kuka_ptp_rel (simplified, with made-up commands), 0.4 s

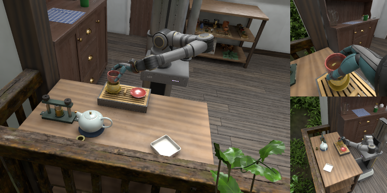R joints -67 75 -85 131 25 39 135, 362 -217 144, 44 -63 -64, -82 -57 0, 62, tips 12 -2 105, 18 73 106, 3 73 106. Torso joints 474. Base. Camera 1304 36 768, -79 -7 -61, -15 98 9

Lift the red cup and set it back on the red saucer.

GRIP(46.7)
